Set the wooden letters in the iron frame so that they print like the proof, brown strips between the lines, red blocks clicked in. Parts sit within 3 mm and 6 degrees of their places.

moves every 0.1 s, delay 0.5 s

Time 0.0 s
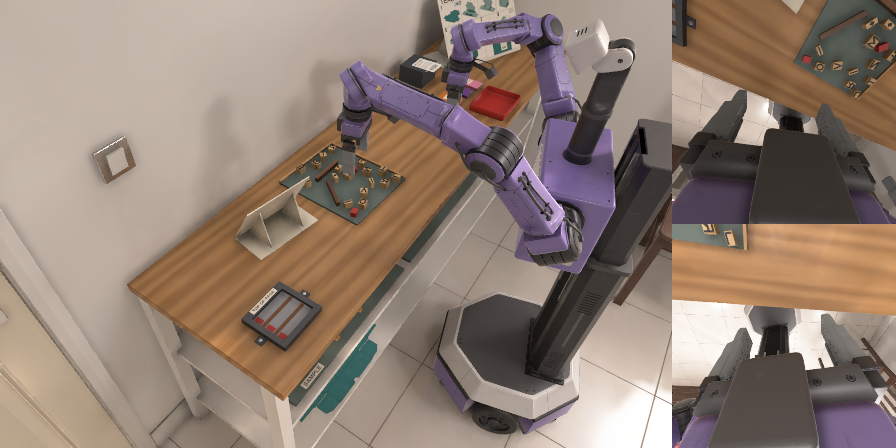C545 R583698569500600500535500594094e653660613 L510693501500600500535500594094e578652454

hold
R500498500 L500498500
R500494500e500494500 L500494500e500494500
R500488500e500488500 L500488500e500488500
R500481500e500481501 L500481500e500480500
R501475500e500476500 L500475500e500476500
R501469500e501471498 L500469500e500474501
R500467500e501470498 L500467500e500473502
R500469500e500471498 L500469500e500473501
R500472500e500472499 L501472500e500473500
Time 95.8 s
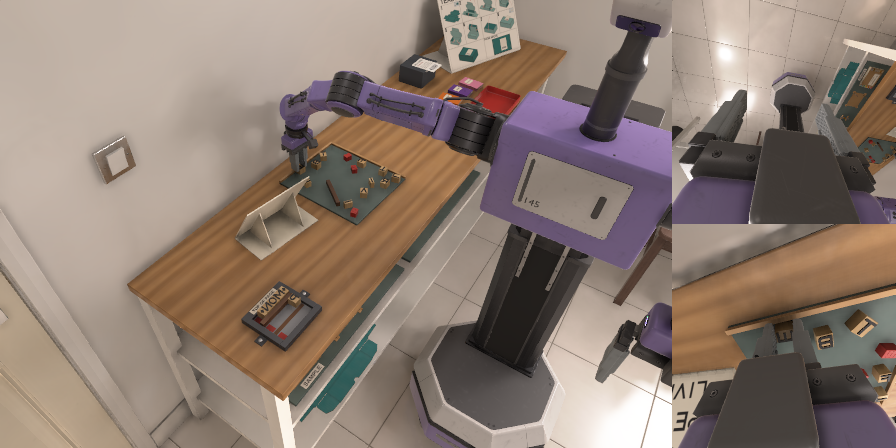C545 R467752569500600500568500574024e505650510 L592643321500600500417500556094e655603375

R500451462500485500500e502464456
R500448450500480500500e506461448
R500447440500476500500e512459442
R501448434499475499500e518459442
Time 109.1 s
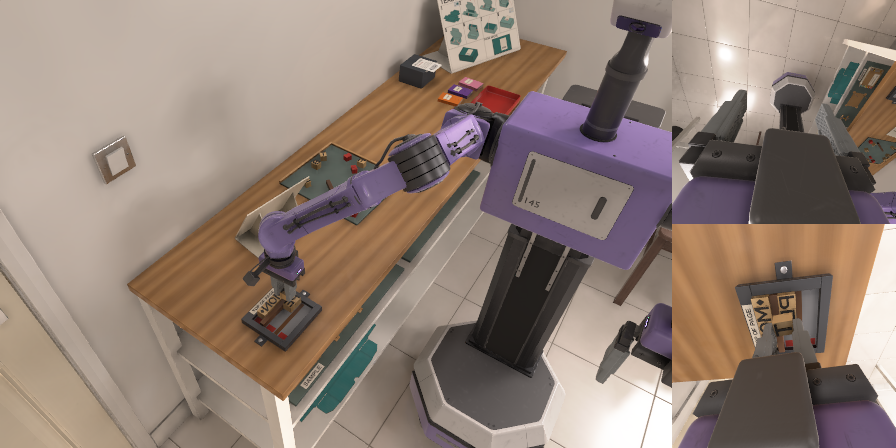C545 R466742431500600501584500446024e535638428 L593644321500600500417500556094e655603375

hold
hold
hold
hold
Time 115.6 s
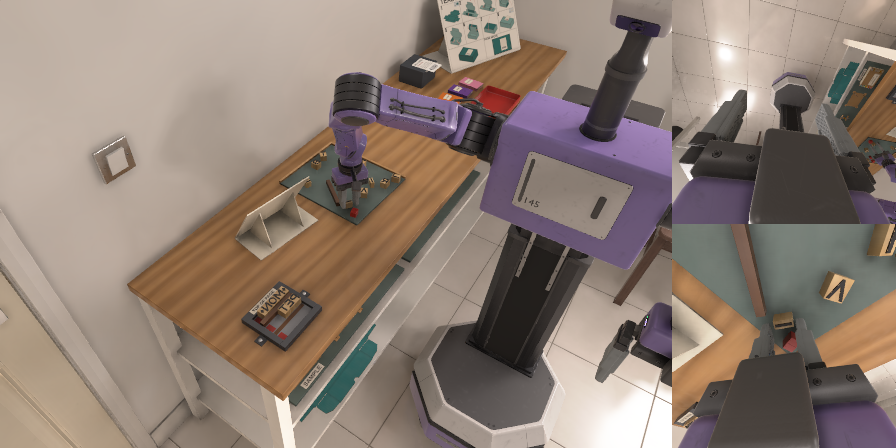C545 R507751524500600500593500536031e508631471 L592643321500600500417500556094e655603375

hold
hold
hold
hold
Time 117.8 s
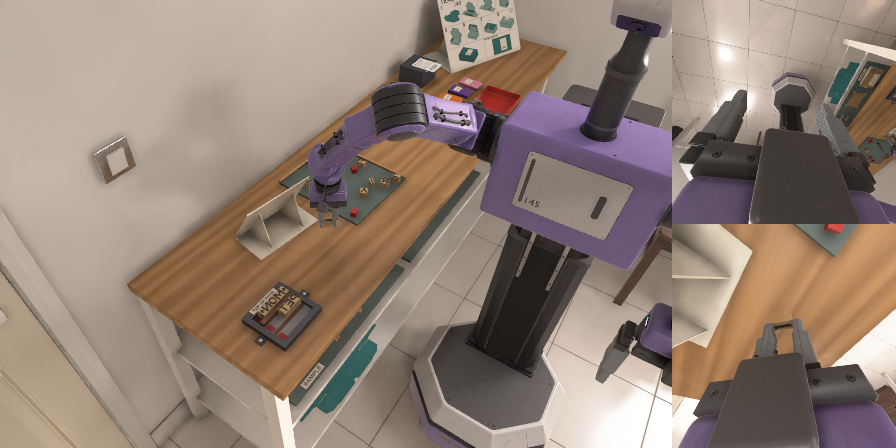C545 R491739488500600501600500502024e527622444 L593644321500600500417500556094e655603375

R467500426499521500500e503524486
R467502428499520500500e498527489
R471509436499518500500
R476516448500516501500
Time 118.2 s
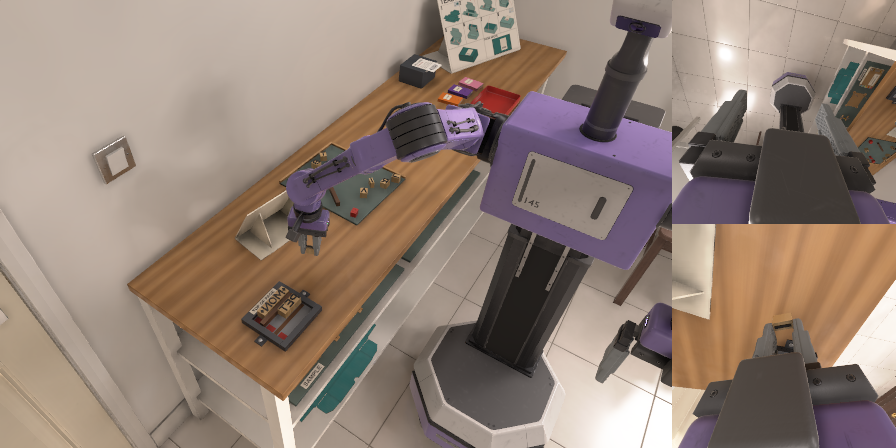C545 R480739463500600500598500478024e534627434 L592644321500600500417500556094e655603375

R484515465499511501500
R490510480499507501500
R495504491
hold
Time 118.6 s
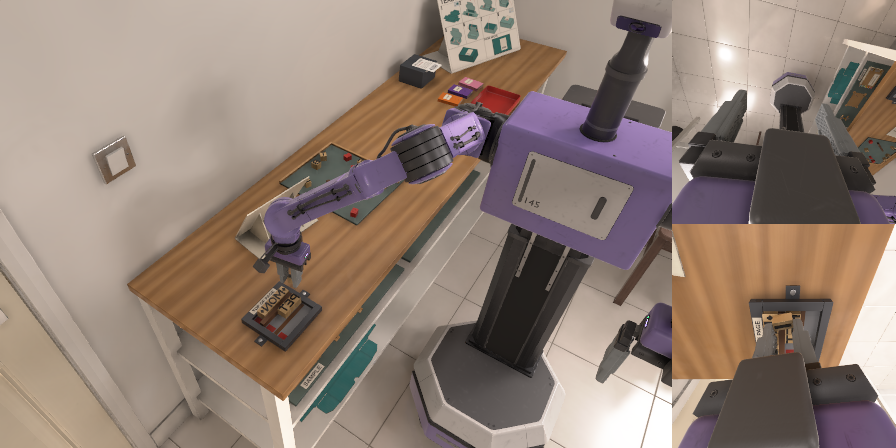C545 R468739438500600500590500456024e536635429 L592643321500600500417500556094e655603375

hold
hold
hold
R500502501
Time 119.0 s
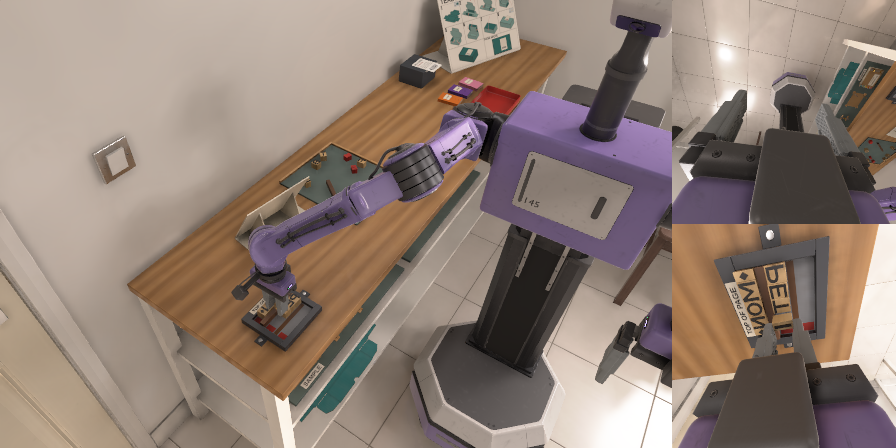C545 R462744423500600500582500443024e533643428 L592644321500600500417500556094e655603375

R500505501
R501510501
R500514500
R500516500
R500516500
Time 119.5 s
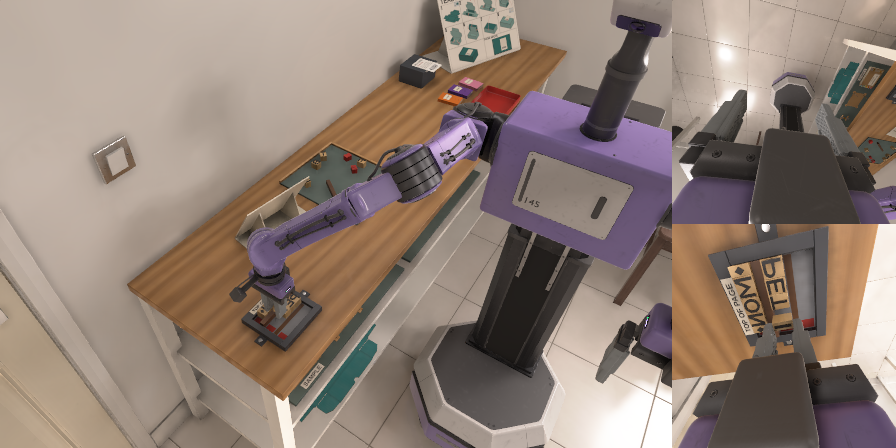C545 R462744423500600500582500442024e532644428 L592644321500600500417500556094e655603375

R500512501
R500508501
R500505502
R501502503
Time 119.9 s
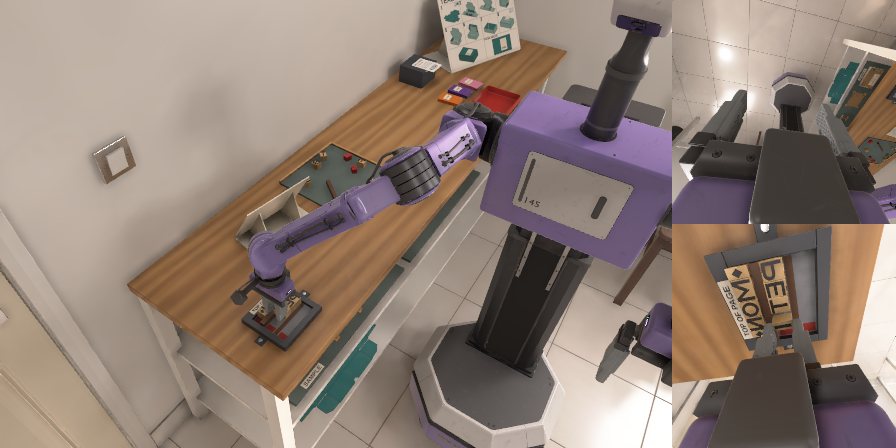C545 R462747423500600500582500442024e532645428 L593644321500600500417500556094e655603375

hold
R500500503
hold
hold
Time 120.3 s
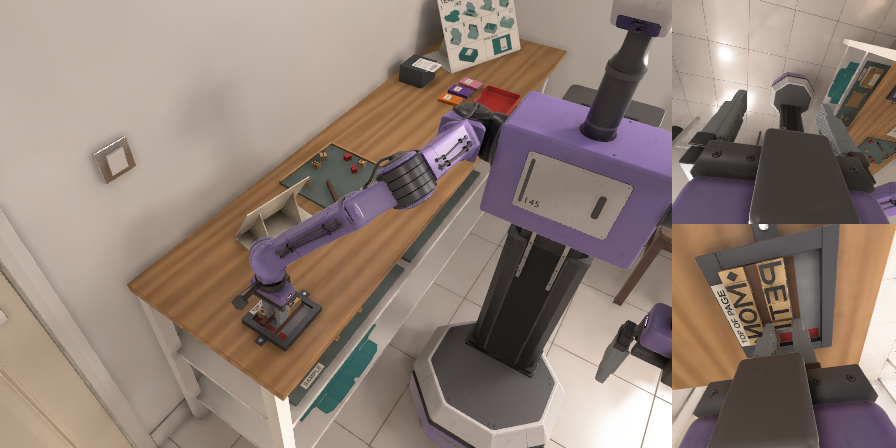C545 R462752423500600500582500442024e530648429 L592644321500600500417500556094e655603375

R500500501501500500510
R500500500501500500503
hold
hold
R499496500
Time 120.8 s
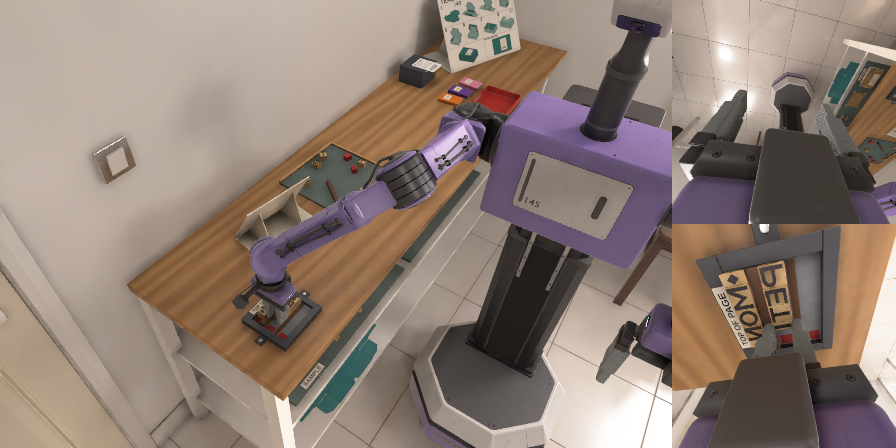C545 R462752423500600500582500442024e530648429 L593644321500600500417500556094e655603375

R500489500e504495498
R501476501e507486498
R501465503500499500500e509478499
R502458512500495500500e511470501
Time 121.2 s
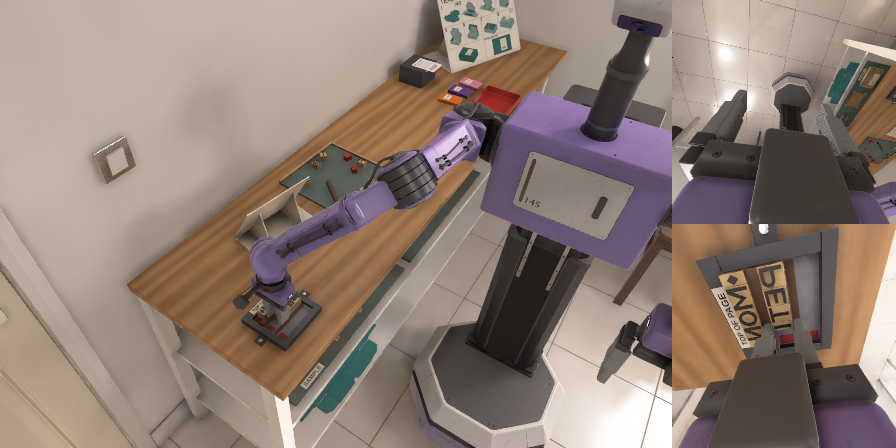C545 R462752423500600500582500442027e530648429 L593644321500600500417500556094e655603375

R503456522500489500504
R506455537500482500500
R507454550500477500500
R509454560500474499500e507458517
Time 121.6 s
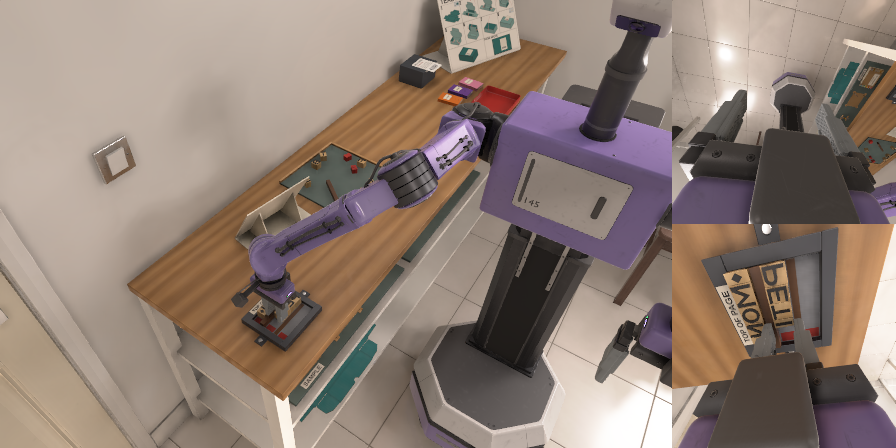C545 R462749424500600500582500442027e531647428 L592644321500600500417500556094e655603375

R511454566500471499500e506460520
R511456570500470499500e505463522
R511459572500470499500
R512464574501470500500
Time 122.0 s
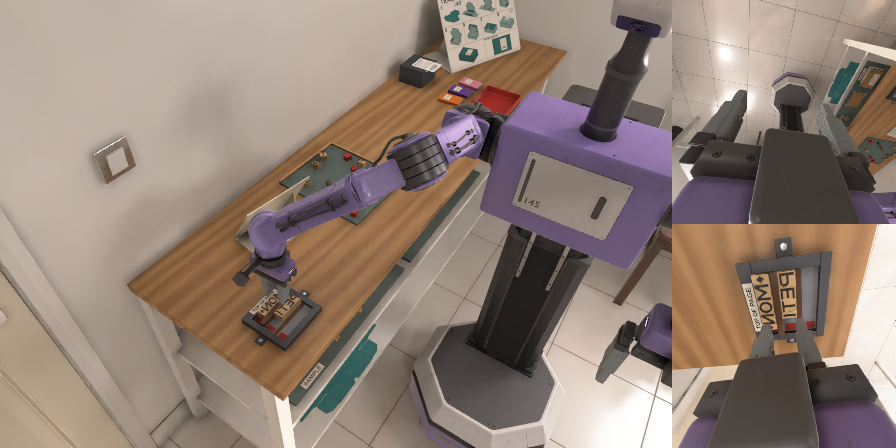C545 R463734430499600500587501451031e535636429 L592644321500600500417500556094e655603375

R512468576501470500500
R512473579501470500500e494475533
R512477580501470499500e490479535
R512484581501470499500e487483538
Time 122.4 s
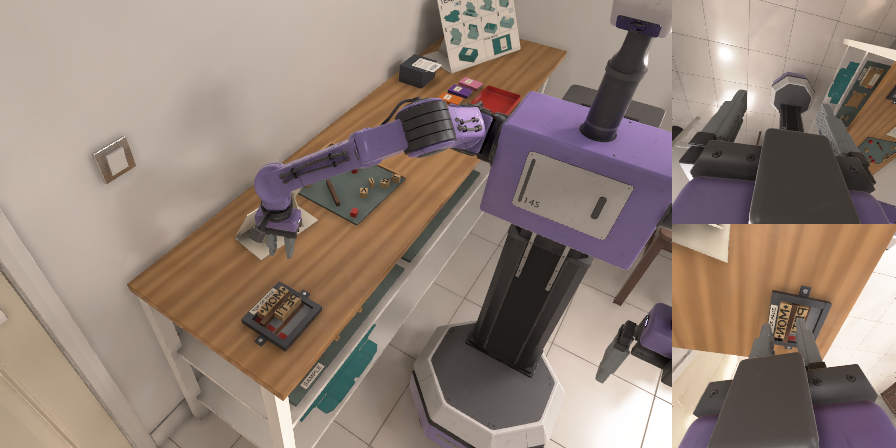C545 R466719451499600500598500481031e537622436 L592644321500600500417500556094e655603375

R512490582501470499500e484486542
R512497583501470500500e482490546
R513502584501470500500e480493550
R513509583501470500500e479498553
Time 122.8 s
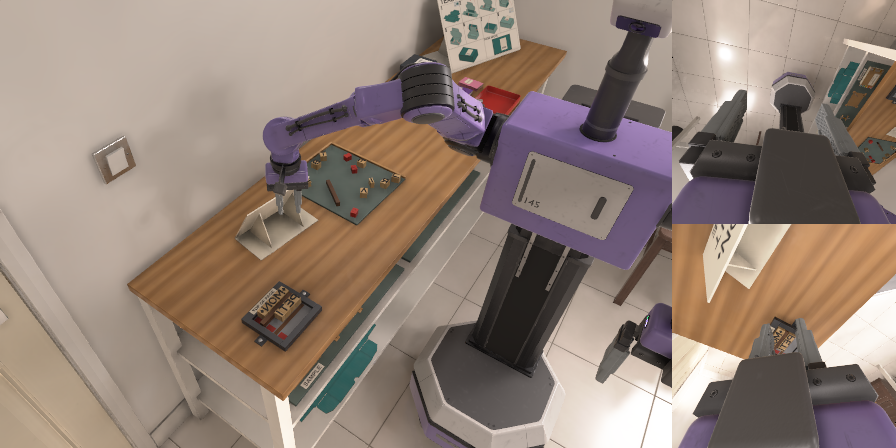C545 R469707476499600500599501516031e536611446 L593644321500600500417500556094e655603375

R513514583501470500500e478502557
R512521581501469500500e478508559
R512526580501469500500
R511532578501470500500e479521560
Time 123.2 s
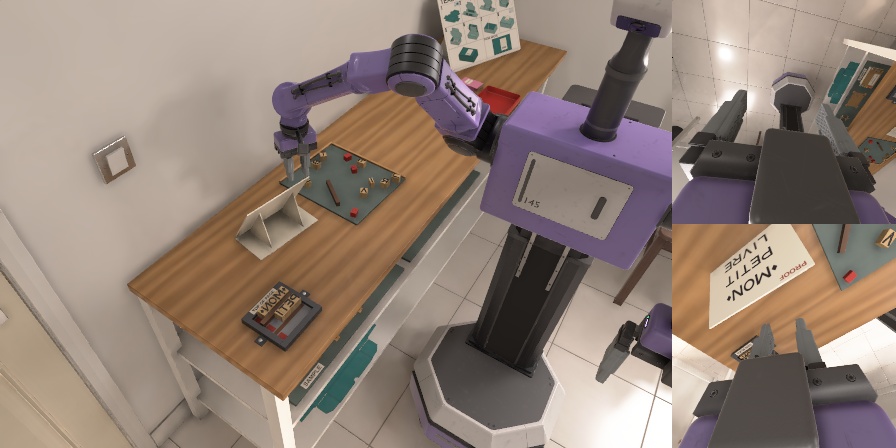C545 R473703502500600500588500548031e532605460 L592644321500600500417500556094e655603375

R511536576501470500500e477530555
R510540575501470500500e474540548
R510543573501470501500e474549545
R510547570501470501500e478554545
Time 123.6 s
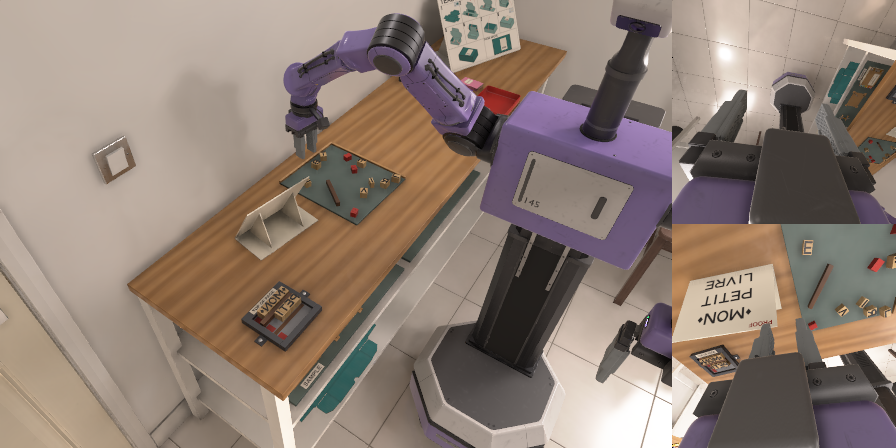C545 R477707530500600499566501575031e525605479 L592643321500600500417500556094e655603375

R510550566502471501500e484557545
R508554558502474501500e490558543
R507554548502478501500e494557538
R505542533501485501500e497545526
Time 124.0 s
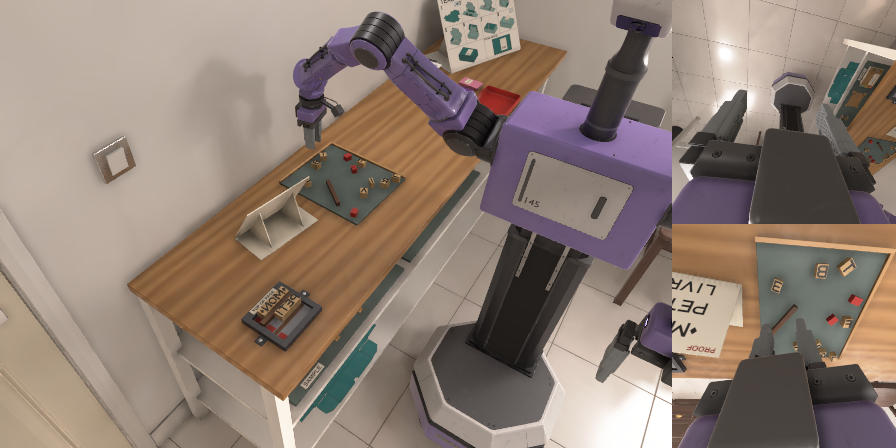C545 R481718555500600499536501593031e517614498 L593643321500600500417500556094e655603375

R503527520501491501500
hold
R500504504501498500500
hold
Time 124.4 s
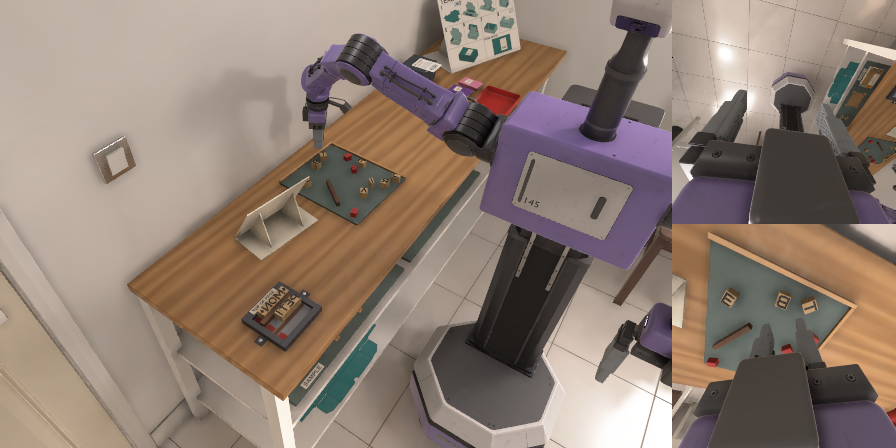C545 R484734577500600499503501600031e511632513 L592643321500600500417500556094e655603375

hold
hold
R500503501501499500500
R500507500501498500500
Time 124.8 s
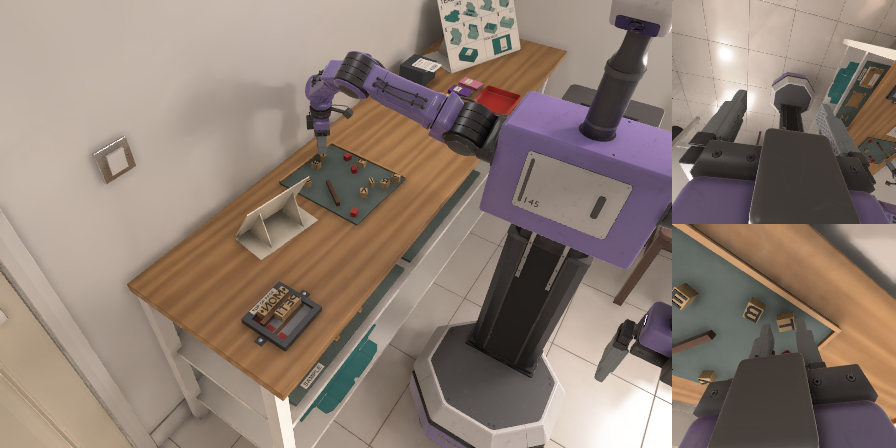C545 R485746585500600499489501599031e510644520 L592643321500600500417500556094e655603375

R500512500
R500514500
R500513500
R500510500
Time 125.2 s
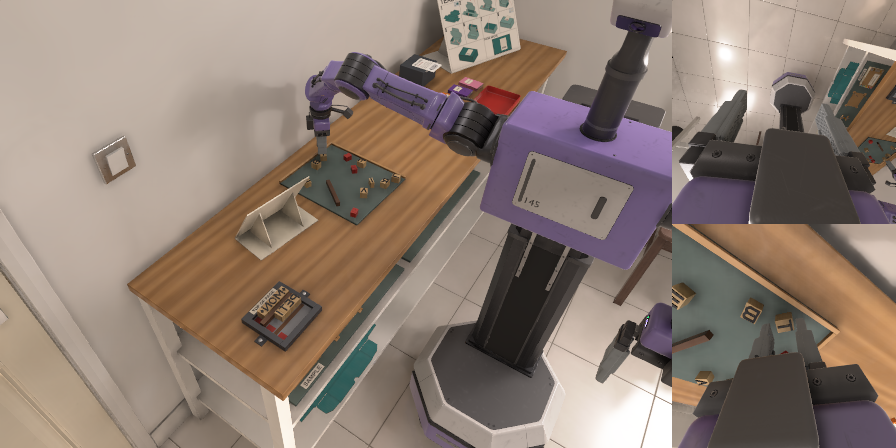C545 R485746586500600500488500599031e510645520 L592643321500600500417500556094e655603375

hold
R500502500
hold
R500500500500499500488
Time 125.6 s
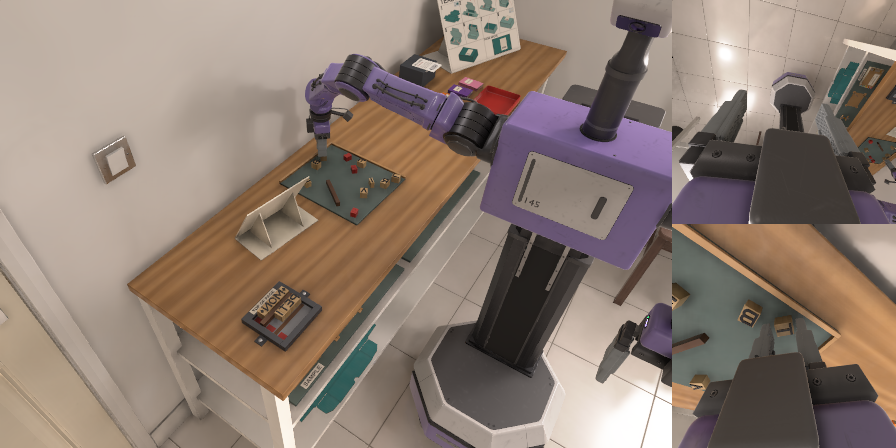C545 R485749586500600500487500599031e511646521 L593644321500600500417500556094e655603375

hold
hold
hold
hold
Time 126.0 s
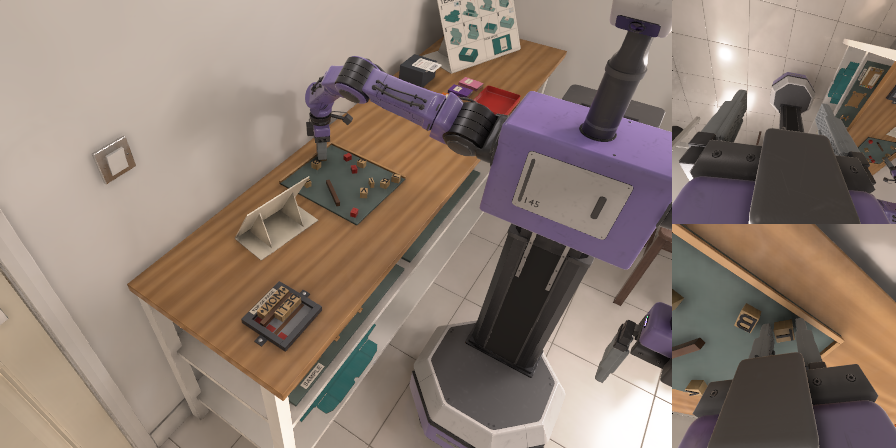C545 R485752586500600500487500599031e511648522 L592643321500600500417500556094e655603375

hold
R501495500
R501489500
R500475499
R500464496
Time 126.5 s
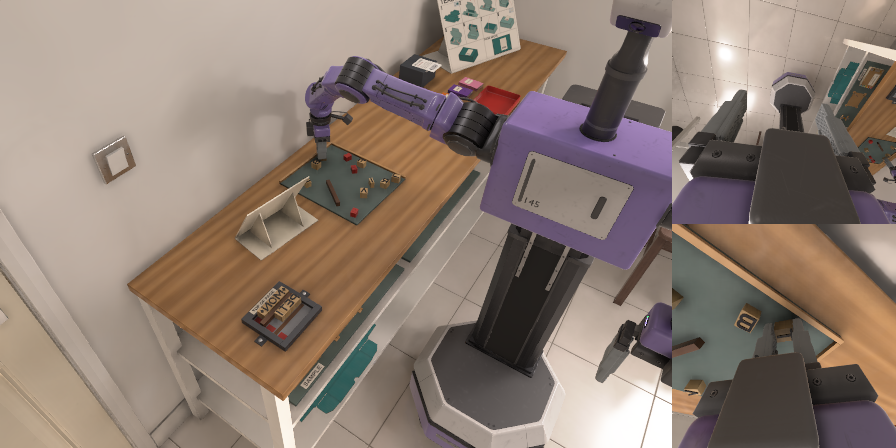C545 R485752586500600500486500599024e511648522 L592643321500600500417500556094e655603375

R498457487500498500500
R497456476500496500500
R494454461500494500500
R492453449499492500500
R491452439499491500500
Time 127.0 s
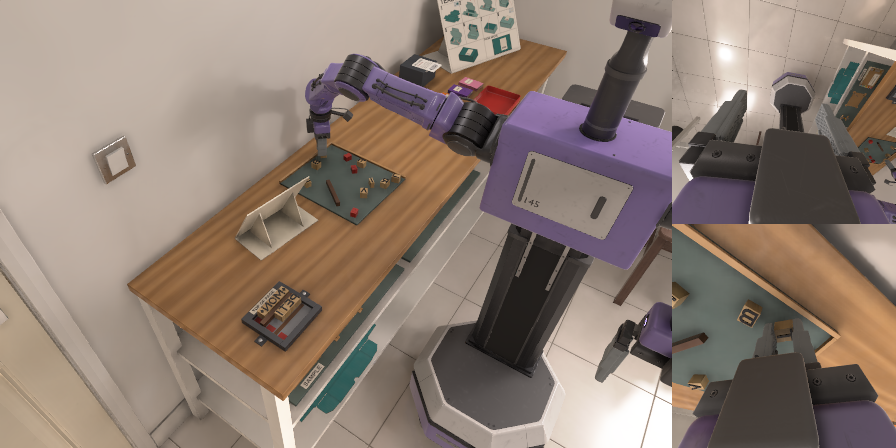C545 R485747586500600501486500599024e510646521 L592643321500600500417500556094e655603375

R491453432499490499500
R490455428499489499500
R490459426499489499500e519466439
R489463424499489499500
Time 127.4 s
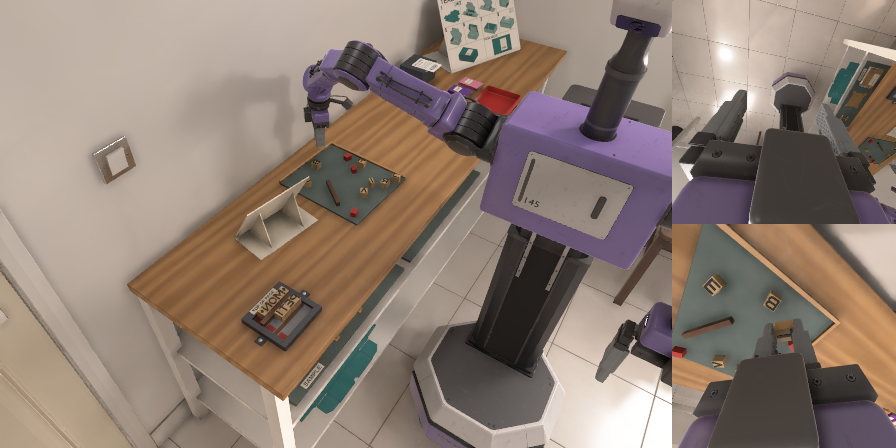C545 R484732577499600501481499598024e510634512 L592643321500600500417500556094e655603375

R489467422499489499500
R488472420500489499500
R488477419500489499500e528485448
R488483418499489500500e527491451
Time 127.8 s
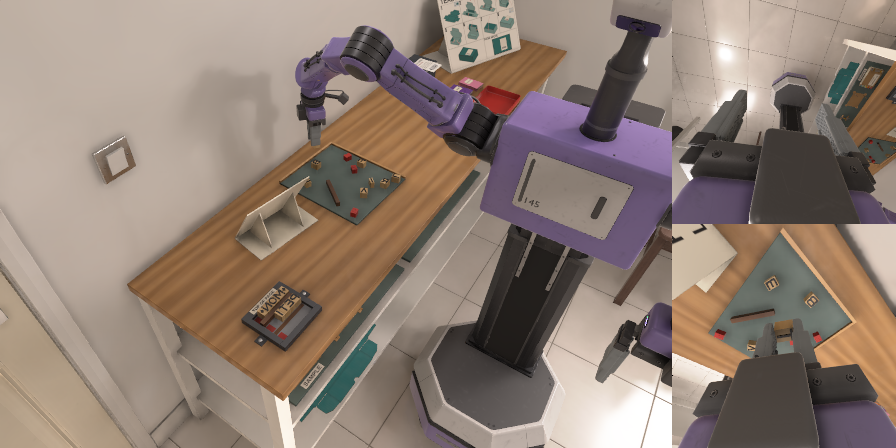C545 R480716555499600501470499595024e513618494 L592643321500600500417500556094e655603375

R487489417499489500500
R487495416499489500500
R487501416499489499500e522503463
R487507416499489499500e518507465
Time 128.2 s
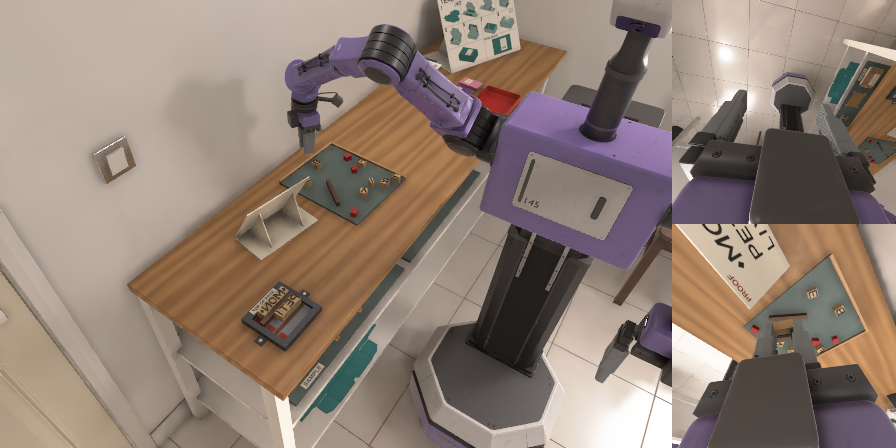C545 R477705529500600501458499591024e522609475 L592644321500600500417500556094e655603375

R487513416499489500500e513511468
R487520417499490500500e509515471
R488526419499490500500e505519473
R488531420499490500500e501523475
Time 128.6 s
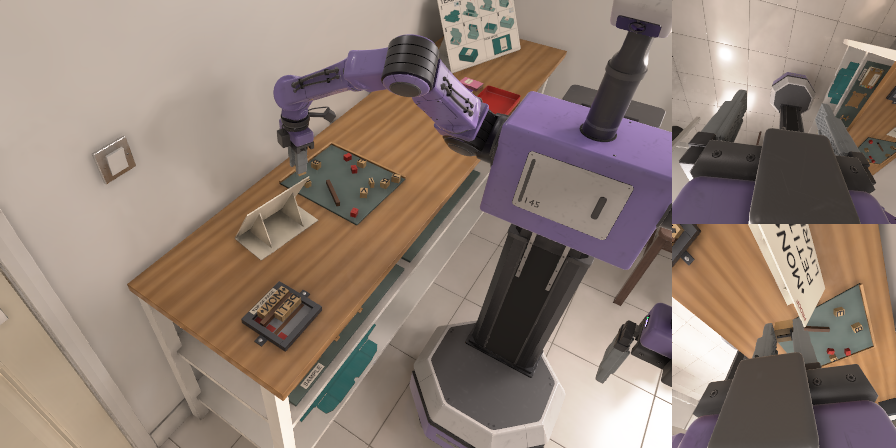C545 R472702502499600501447499585024e531607459 L592644321500600500417500556094e655603375

R488535422499489500500e497526476
R488539424499489500500e494530477
R488543426499489500500e492535478
R489547428499489500500
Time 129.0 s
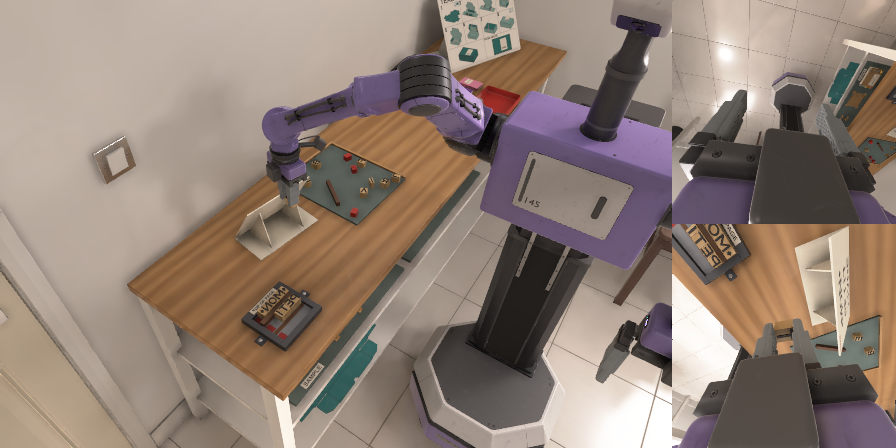C545 R468706474500600501438499578024e536610447 L593644321500600500417500556094e655603375

R489550432499490501500
R491554440499491501500
R492555451499492501500
R495543466
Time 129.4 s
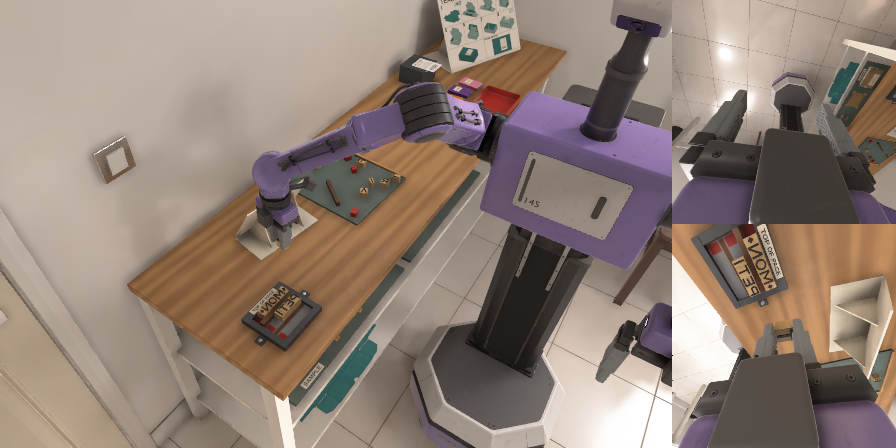C545 R464718449500600501428500570024e536618439 L592643321500600500417500556094e655603375

R497528480499497500500
R498512490
hold
R500501499
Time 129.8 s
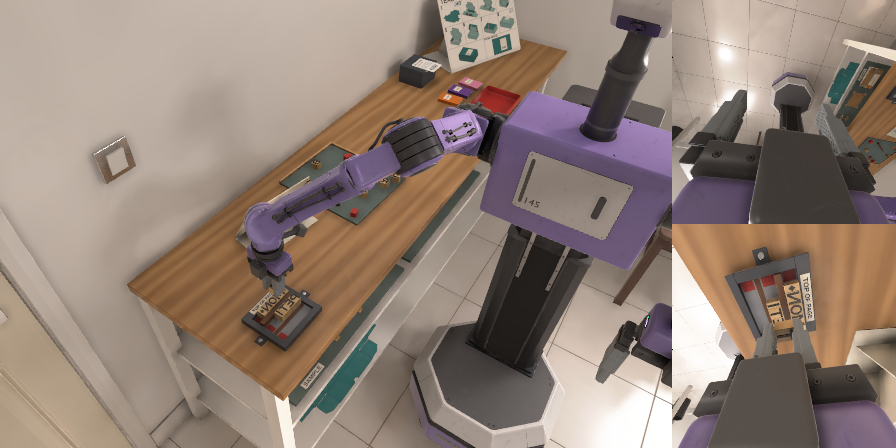C545 R461734427500600501421500561024e532632433 L592644321500600500417500556094e655603375

hold
hold
hold
R500503500
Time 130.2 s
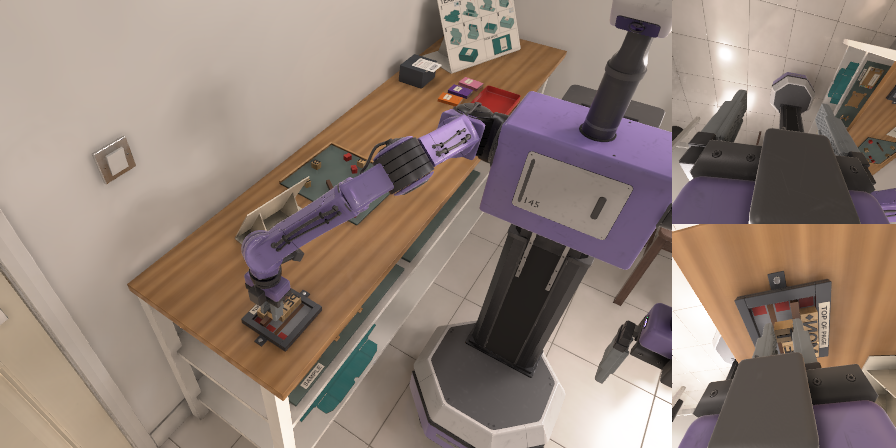C545 R460744420500600500418500558024e529642431 L592644321500600500417500556094e655603375

R500506500e501506498
R501511500
R500514500
R500516500
R500516500
